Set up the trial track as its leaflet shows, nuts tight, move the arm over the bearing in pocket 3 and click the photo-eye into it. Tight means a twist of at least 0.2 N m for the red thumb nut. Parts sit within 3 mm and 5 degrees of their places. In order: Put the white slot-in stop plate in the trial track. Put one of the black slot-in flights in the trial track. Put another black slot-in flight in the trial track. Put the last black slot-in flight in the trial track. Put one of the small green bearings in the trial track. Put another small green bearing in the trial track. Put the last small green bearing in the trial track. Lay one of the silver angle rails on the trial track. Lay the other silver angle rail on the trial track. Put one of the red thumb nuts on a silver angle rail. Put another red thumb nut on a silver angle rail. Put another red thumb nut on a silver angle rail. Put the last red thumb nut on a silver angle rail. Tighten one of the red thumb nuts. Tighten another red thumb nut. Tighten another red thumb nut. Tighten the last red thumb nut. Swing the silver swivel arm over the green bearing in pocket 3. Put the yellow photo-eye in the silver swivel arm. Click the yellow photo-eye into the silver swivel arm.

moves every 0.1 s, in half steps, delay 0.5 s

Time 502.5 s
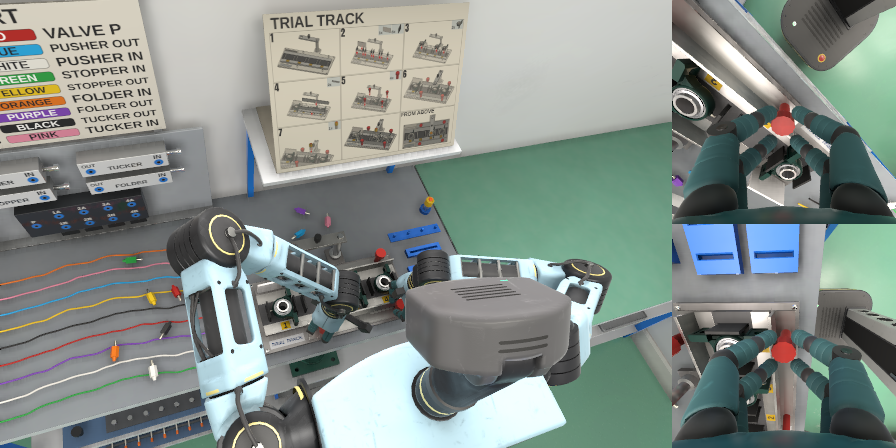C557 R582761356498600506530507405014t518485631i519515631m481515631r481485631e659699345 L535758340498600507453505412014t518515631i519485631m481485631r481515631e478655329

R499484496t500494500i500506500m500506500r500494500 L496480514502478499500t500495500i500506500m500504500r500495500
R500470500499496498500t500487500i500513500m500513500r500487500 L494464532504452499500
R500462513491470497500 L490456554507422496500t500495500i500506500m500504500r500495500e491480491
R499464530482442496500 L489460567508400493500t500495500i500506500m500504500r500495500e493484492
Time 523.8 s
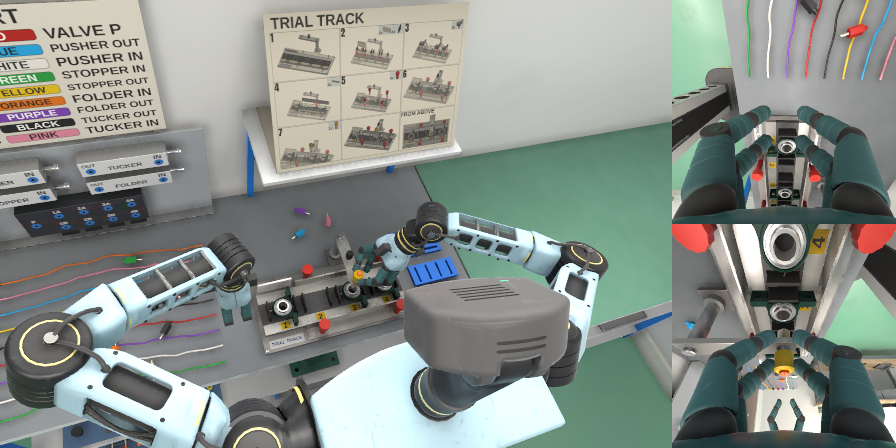C557 R557747367453587483533499406016t518484631i519516631m481517631r481483631e655694352 L483741340500600500468500595026t519521631i519478631m481479631r481521631e436659286

Rm500493494r500507494
Rm500495495r500505495
Rm500497496r500504496
Rm500499498r500502498 L501498497
Rm500501499r500501499
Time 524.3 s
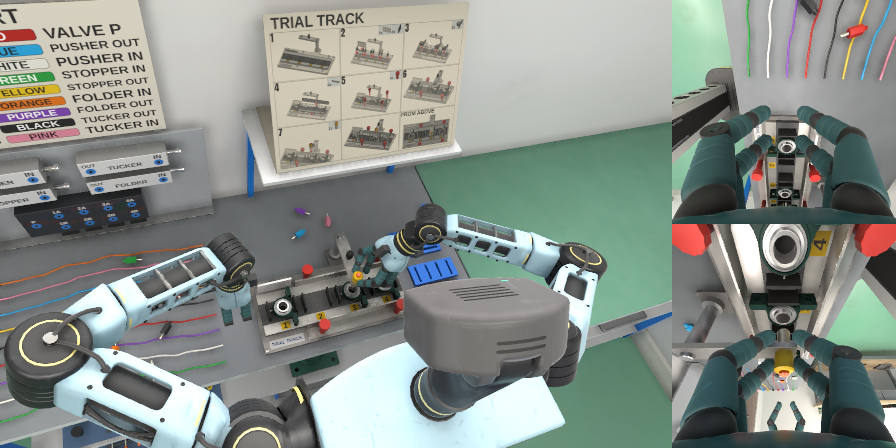C557 R557748367453587483533500406017t518483631i519517631m481517631r481483631e655695352 L483741340500600500468500595026t519521631i519478631m481479631r481521631e436659286

Rm500502500r500499500
Rm500504501r500498500
Rm500505502r500496501
Rm500507503r500494502
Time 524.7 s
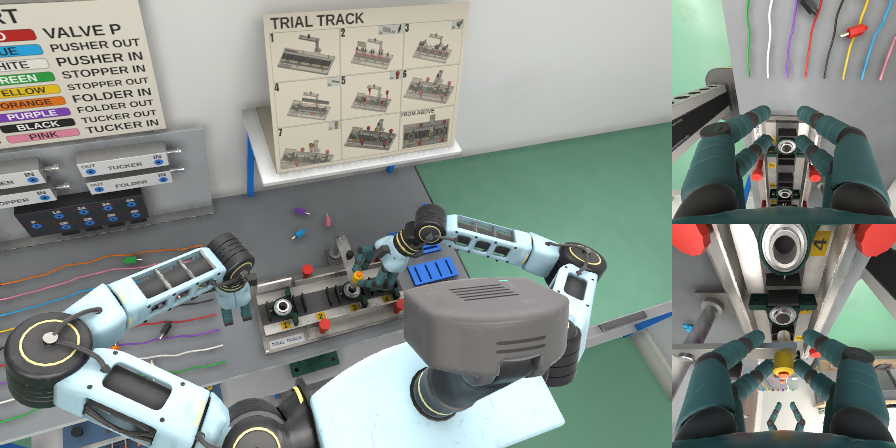C557 R557748367453587483533499406040t518472631i519528632m481518628r481481628e655695352 L483741340500600500468500595026t519521631i519478631m481479631r481521631e436659286

Rr500493503
Rm500504502
R499496498
R499484498504500492500
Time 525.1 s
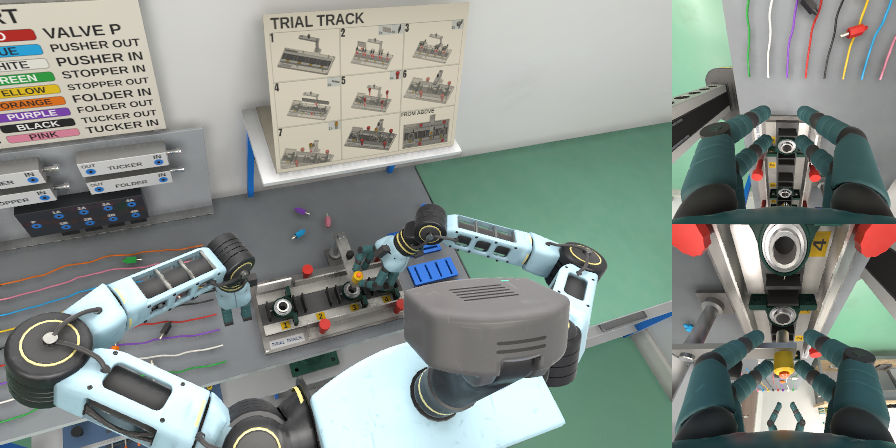C557 R557748367453587483533499406040t518472631i519528632m481522629r481479628e655695352 L483741340500600500468500595026t519521631i519478631m481479631r481521631e436659286

R499470498506500487500m500501500
R499466496509500482500
R499470496508500480500
R497478497506500481500
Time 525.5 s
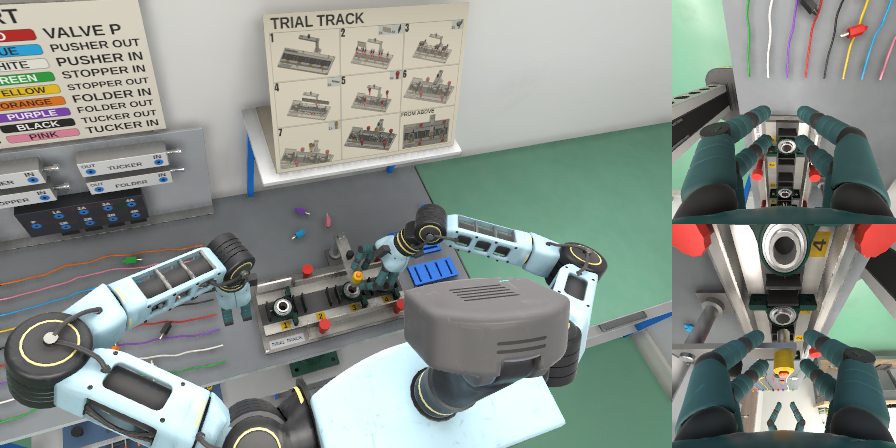C557 R557748367453587483533499406040t518472631i519528632m481527631r481473631e655695352 L483741340500600500468500595026t519521631i519478631m481479631r481521631e436659286

R499484498506500481500
R499486498506500481500
R499488498506500481500
R499488498506500481500e468490523
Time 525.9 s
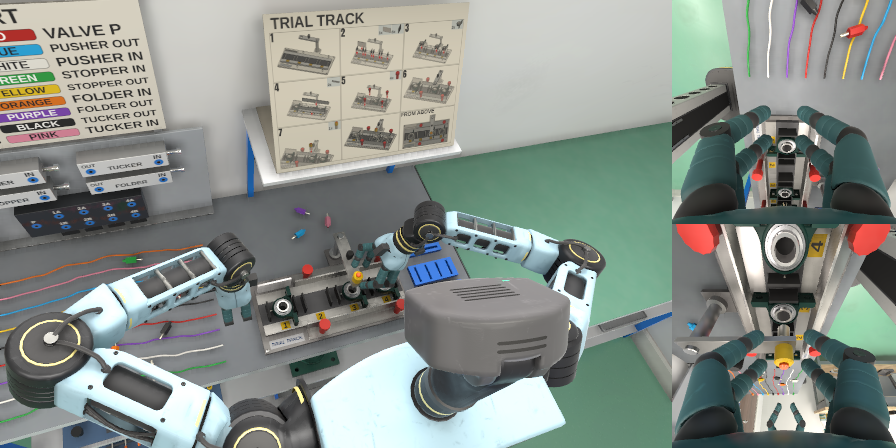C557 R557744367460591487533500406040t518472631i519528632m481528631r481472631e653693354 L483741340500600500468500595026t519521631i519478631m481479631r481521631e436659286

R499488498506500481500
R499488498506500481500
R499490498506500481500
R499492498
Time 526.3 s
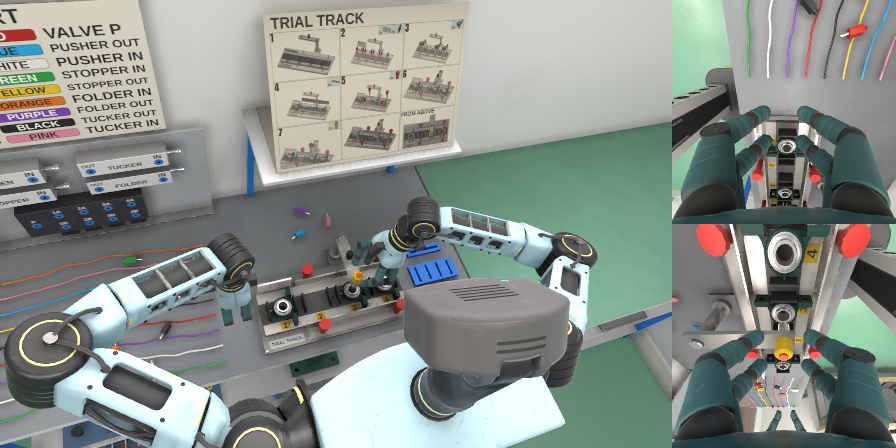C557 R557741367470595490533500406040t518472631i519528632m481528631r481472631e648693357 L483741340500600500468500595026t519521631i519478631m481479631r481521631e436659286

R501494497504500492500
hold
hold
hold
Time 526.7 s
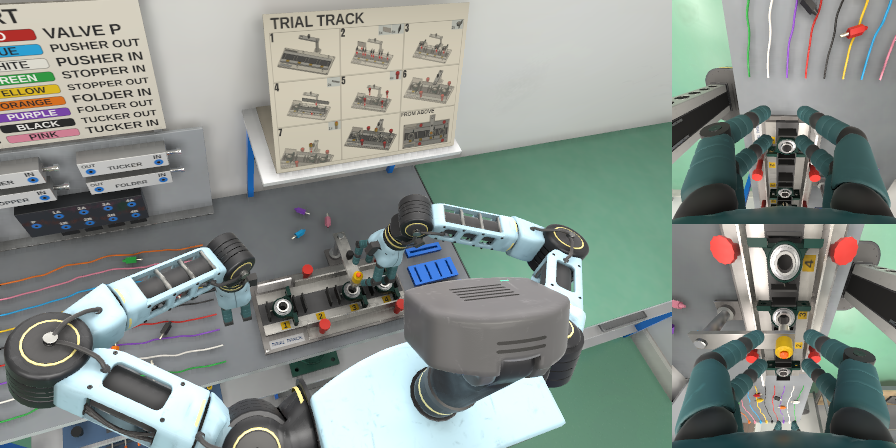C557 R557740367479597493533500405040t518472631i519528632m481528631r481472631e644691361 L483741340500600500468500595026t519521631i519478631m481479631r481521631e436659286

Rt500505500i500494500m500495500r500505500
hold
Rt500505500i500494500m500495500r500505500
Rt500505500i500494500m500495500r500505500
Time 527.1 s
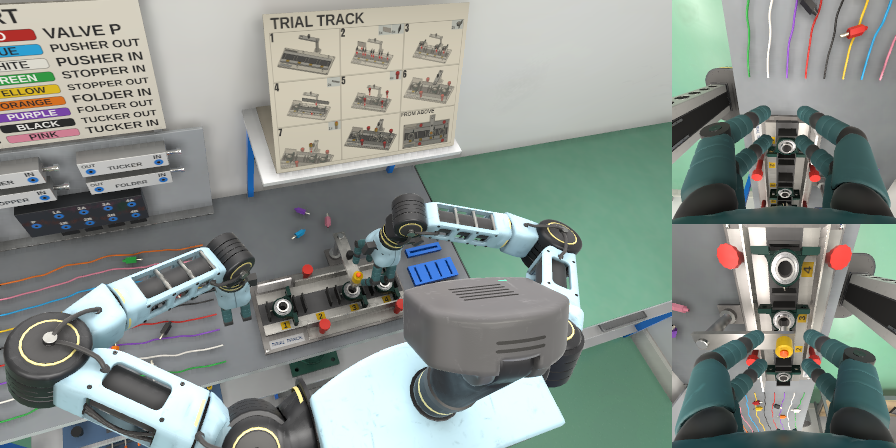C557 R557739367483598495533500405040t518472631i519528632m481528631r481472631e642691362 L483741340500600500468500595026t519521631i519478631m481479631r481521631e436659286

Rt500505500i500494500m500495500r500505500
Rt500505500i500494500m500495500r500505500
Rt500505500i500494500m500495500r500505500
Rt500505500i500494500m500495500r500505500
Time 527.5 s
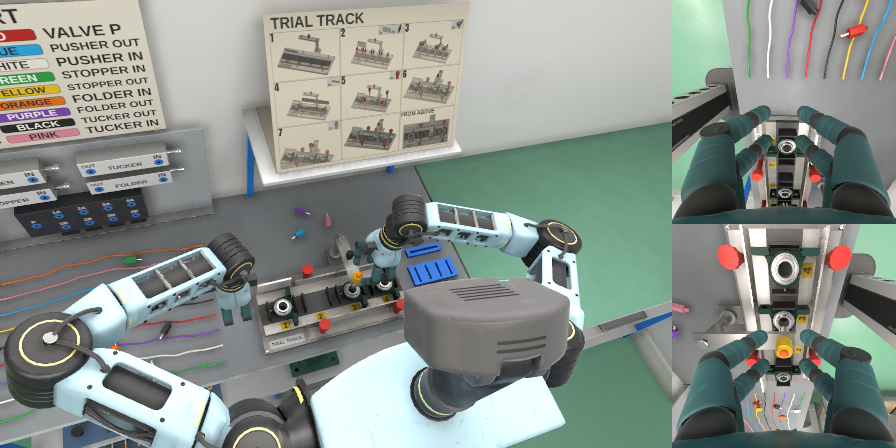C557 R557739367483598495533501405030t518477631i519523632m481524631r481477631e642691362 L483741340500600500468500595026t519521631i519478631m481479631r481521631e436659286

Rt500505500i500494500m500495500r500505500
Rt500505500i500494500m500495500r500505500
Rt500505500i500494500m500495500r500505500
Rt500505500i500494500m500495500r500505500
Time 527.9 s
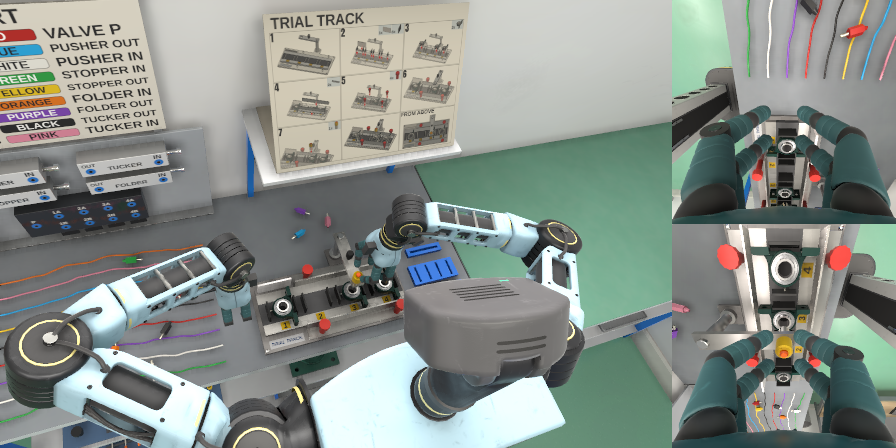C557 R557739367483598495533501405017t518483631i519516632m481518631r481482631e642691362 L483741340500600500468500595026t519521631i519478631m481479631r481521631e436659286

Rt500505500i500495500m500495500r500505500
Rt500505500m500495500r500505500
R501502497m500495500r500505500
R501510497t500505498i500492497m500494498r500506498
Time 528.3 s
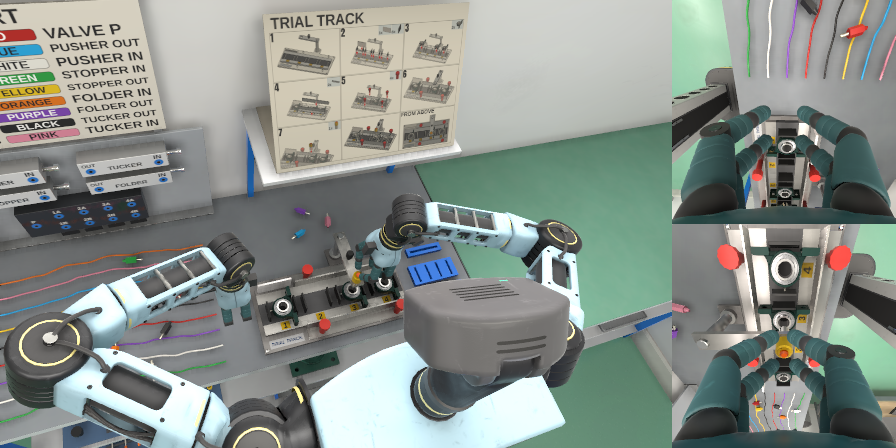C557 R557739367483598495533501405004t518489631i519509632m481512631r481488631e642691362 L483741340500600500468500595026t519521631i519478631m481479631r481521631e436659286

R501520497t500505498
R501522497i500493497
R501520497m500495498r500505498
R501516497i500493497r500505498
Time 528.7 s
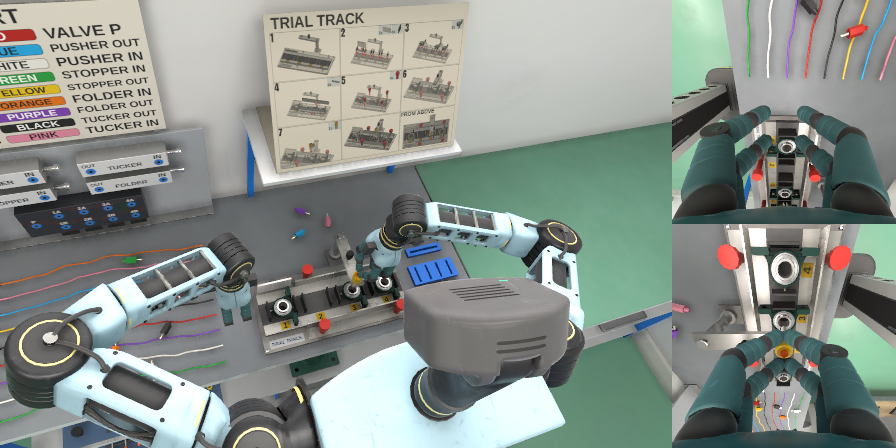C557 R557739367483598495533501405000t518494632i519507632m481507632r481493632e642691362 L483741340500600500468500595026t519521631i519478631m481479631r481521631e436659286

R501518497
R501520497497500499500i500491496
R502520499t500504498m500495498
Ri500492497r500504499
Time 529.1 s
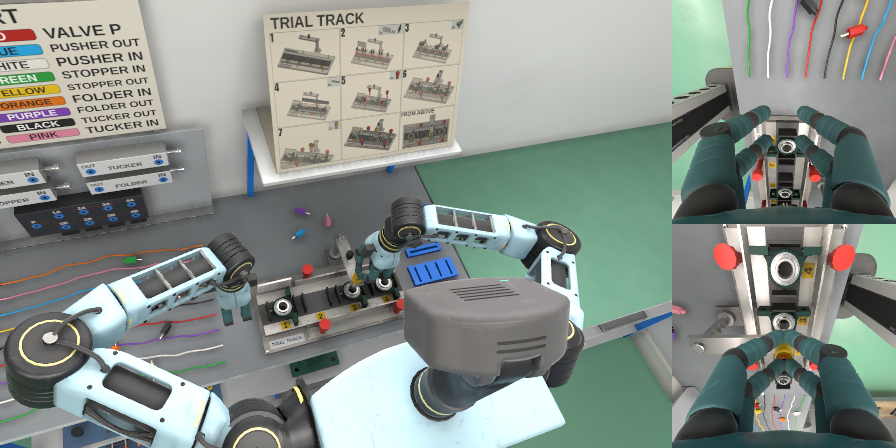C557 R557742367483598495533501405000t518494632i519506632m481507631r481494631e642692361 L483741340500600500468500595026t519521631i519478631m481479631r481521631e436659286

R503518497
Rt500503498m500495498
R503516497m500496498r500503499
R503510497i500493496
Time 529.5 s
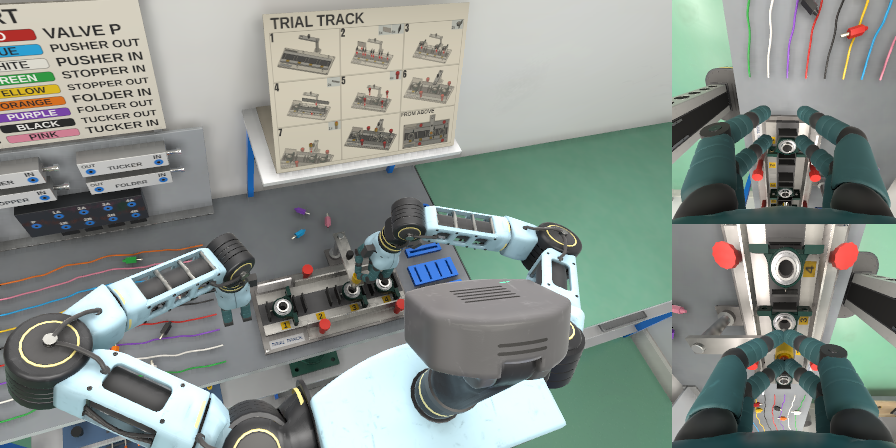C557 R557742368482598494533501405000t518494632i519506632m481507631r481495630e642692361 L483741340500600500468500595026t519521631i519478631m481479631r481521631e436659287

R503500497
R503488497501500496500i500494497
R503478497t500503498
R501478497i500496497
hold
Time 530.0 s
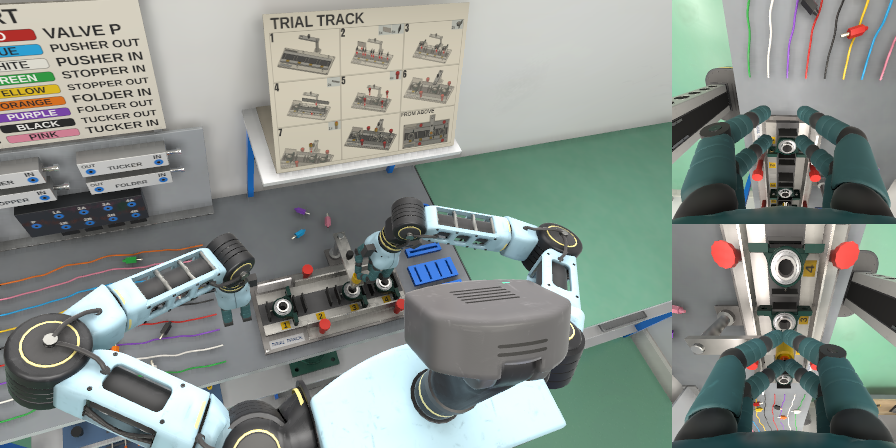C557 R557742368482598494532500405000t518493631i519505632m481507630r481495629e643692361 L483741340500600500468500595026t519521631i519478631m481479631r481521631e436659287

Rt500503499i500497498
hold
Ri500496498
hold
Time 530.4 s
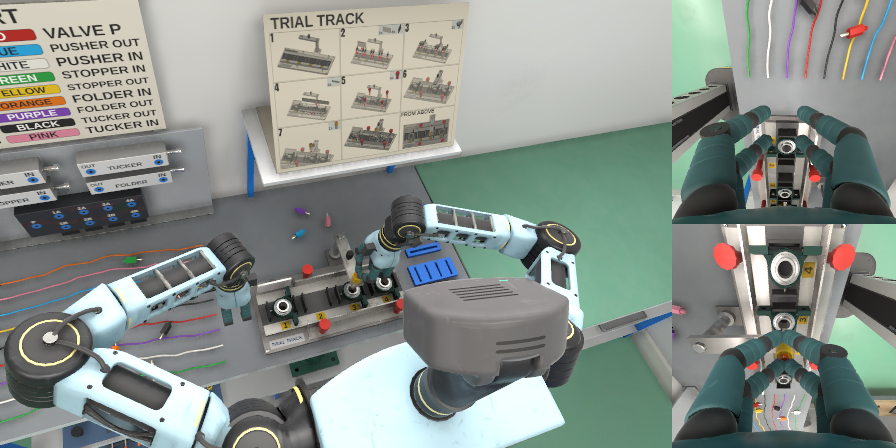C557 R557740367483598494532500405000t518493631i519505631m481507630r481494630e642692361 L483741341500600500468500595026t519521631i519478631m481479631r481521631e436659286

R520498502t500499500i500499499m500499500r500500499
R549494509501500496500t500488501i500512501m500511501r500489501
R584488518503500491500t500475501i500525501m500523501r500476501
R610484527504500488500t500474500i500527500m500526500r500474501
R626482532504500486500t500484499m500518500
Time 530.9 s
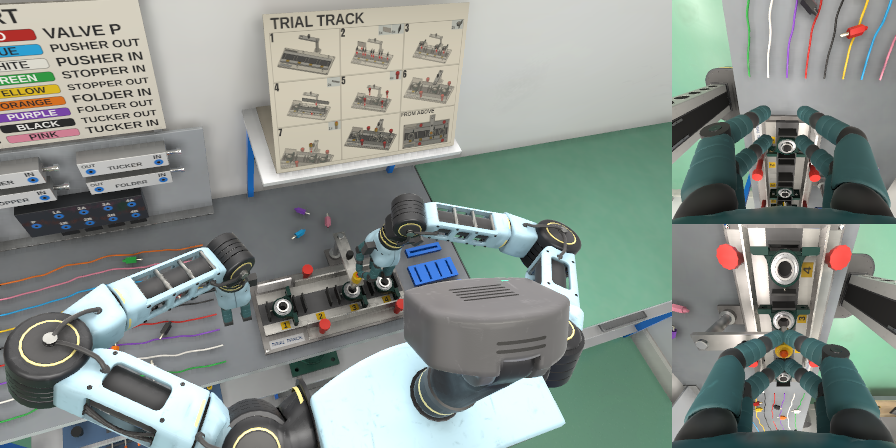C557 R557739367484599494533500405000t518493631i519506631m481507630r481494630e642691362 L483741340500600500468500595026t519521631i519478631m481479631r481521631e436659286

R635482533504500486500i500509499
R635482533504500486500t500499500
R635482531504500486500m500501500r500499500
R623484528504500486500t500501500
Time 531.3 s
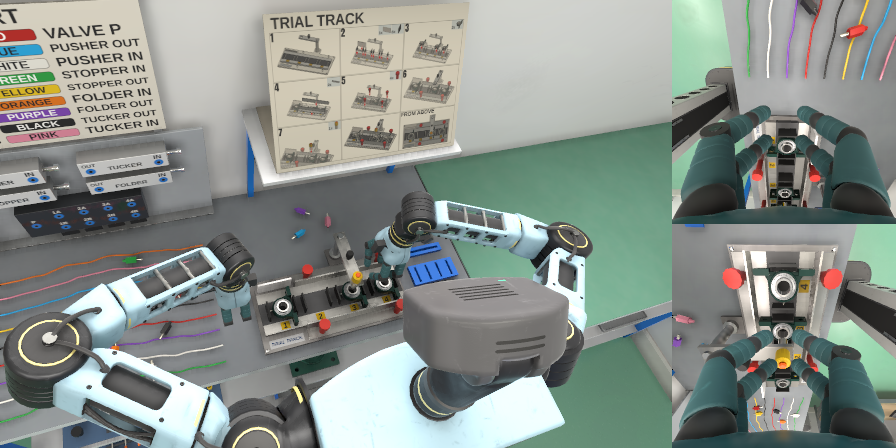C557 R570738371488599496532500405045t518468632i519529632m481529632r481472632e650688358 L483741340500600500468500595026t519521631i519478631m481479631r481521631e436659286

R605486524504500486500i500499500
R577490516
R546494510t500501500m500499500r500501500
R520496504
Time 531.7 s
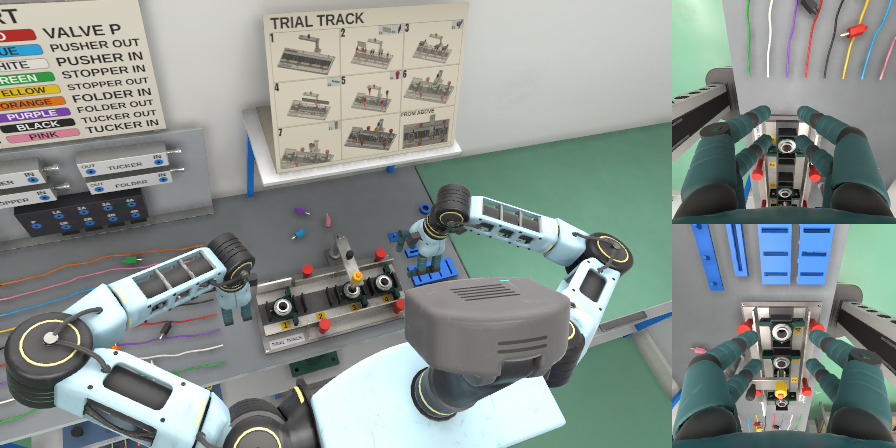C557 R589735376494600498532500405053t518465631i519534631m481534631r481466631e663682348 L484741340500600500468500595026t519521631i519478631m481479631r481521631e436659286

hold
hold
hold
hold
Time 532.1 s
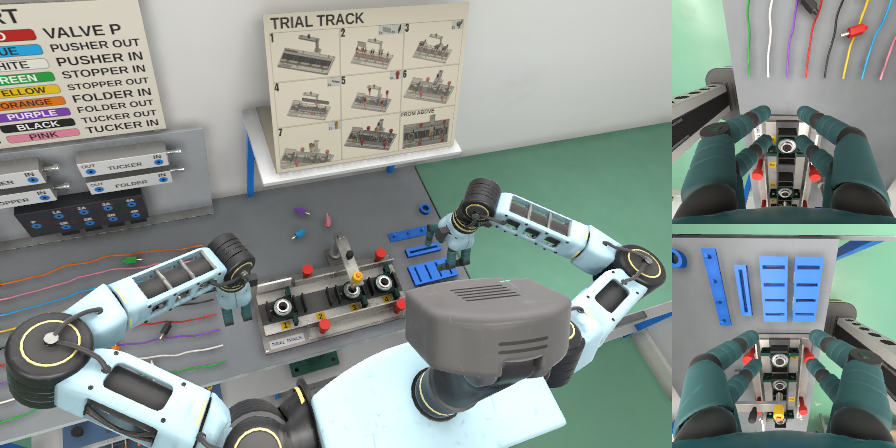C557 R603734380499600500533500405051t518466631i519534631m481533631r481466631e670677341 L484741340500600500468500595026t519521631i519478631m481479631r481521631e436659286

hold
hold
hold
hold
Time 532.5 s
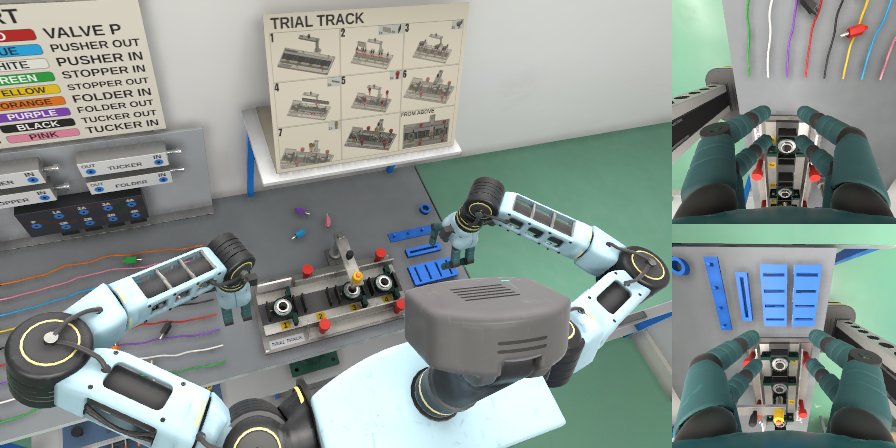C557 R604733380500600500532500405051t518467631i519534631m481533631r481467631e670677341 L483741340500600500468500595026t519521631i519478631m481479631r481521631e436659286

hold
hold
hold
hold
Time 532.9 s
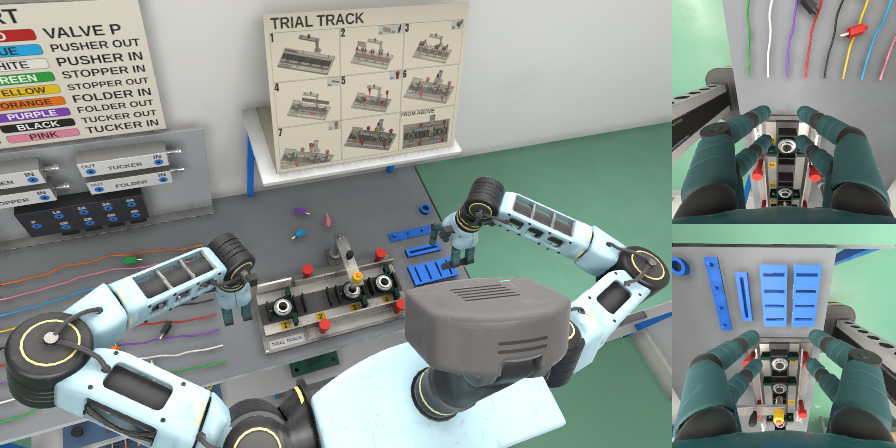C557 R604733380500600500532500405051t518467631i519534631m481533631r481467631e670677341 L484741340500600500468500595026t519521631i519478631m481479631r481521631e436659286

hold
hold
hold
hold
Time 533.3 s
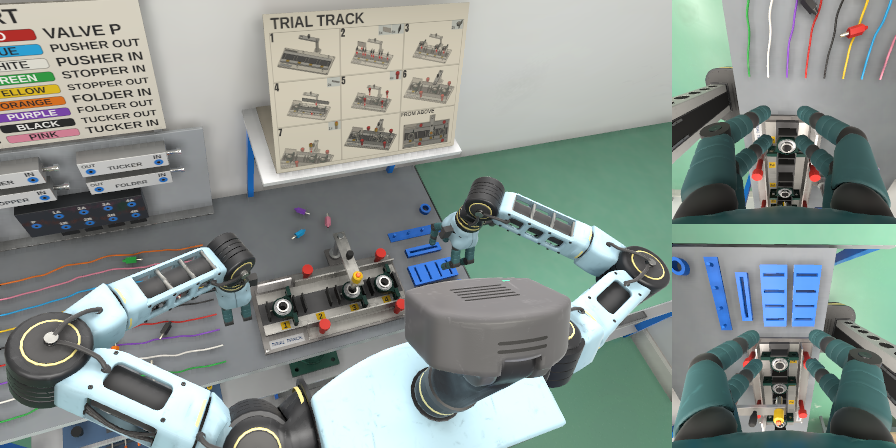C557 R604733380500600500532500405051t518467631i519534631m481533631r481467631e670677341 L484741340500600500468500595026t519521631i519478631m481479631r481521631e436659286

done
